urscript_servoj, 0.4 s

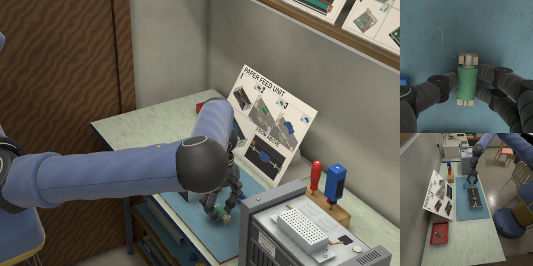R joints 128 55 -130 118 -73 15 -28, 657 -383 800, -1 1 -100, -100 8 1, 19, tips 0 -20 176, 15 22 178, -15 21 178. Torso joints 467. Camera -227 -1510 1971, 49 69 -53, 82 -58 0
servoj([2.2314, 0.9550, -2.2689, 2.0555, -1.2823, 0.2613, -0.4861])
rq_move(222)
set_thumb([0.000, -0.020, 0.176])
set_index([0.015, 0.022, 0.178])
set_middle([-0.015, 0.021, 0.178])
set_torso([0.467])

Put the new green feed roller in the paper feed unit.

servoj([2.2811, 0.9408, -2.2268, 2.0481, -1.3398, 0.3284, -0.4828])
rq_move(247)
set_thumb([0.000, 0.002, 0.166])
set_index([0.015, 0.004, 0.171])
set_middle([-0.015, 0.005, 0.172])
